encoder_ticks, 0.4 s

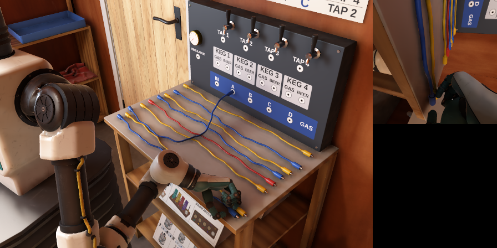R joints -24 17 124 -44 -78 14, 262 -440 13, -25 -75 -62, 95 -32 0, 14, tips 18 27 107, 17 68 108, 6 44 74, -10 41 67, -21 39 59. Torso joints 287. Base. Camera -286 -721 754, 65 49 -58, 58 -81 -4
1776,2240,3454,1545,1159,2206,14,18,27,107,17,68,108,6,44,74,-10,41,67,-21,39,59,287,0,0,2048

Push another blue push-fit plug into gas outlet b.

1793,2200,3422,1501,1121,2240,14,18,26,107,18,68,108,6,44,74,-10,41,66,-21,39,59,287,0,0,2048
